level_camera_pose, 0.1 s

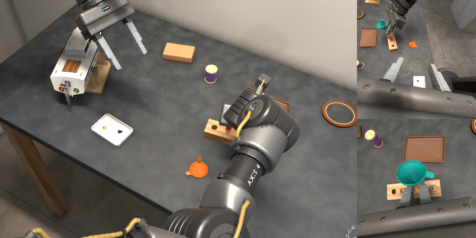R 161 731 568, 14 83 55, 97 0 -25, 13. L -106 555 607, 48 71 -51, -73 0 -68, 59. Camera 799, 0 78 62, 100 0 0
R540683392514583555597500475013 L474639402548571449427500432059

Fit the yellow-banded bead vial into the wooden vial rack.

R540683392515580559597500475009
